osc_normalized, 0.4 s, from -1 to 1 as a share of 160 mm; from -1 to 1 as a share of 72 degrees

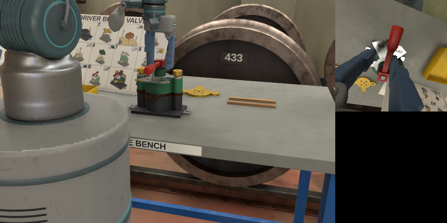R 423 -187 1008, 1 4 -100, 23 97 4, 40. Camera -670 -273 1251, 94 3 -33, 4 -100 1

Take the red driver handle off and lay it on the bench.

[0.000, -0.003, -0.001, 0.000, 0.000, 0.000, 1.00]
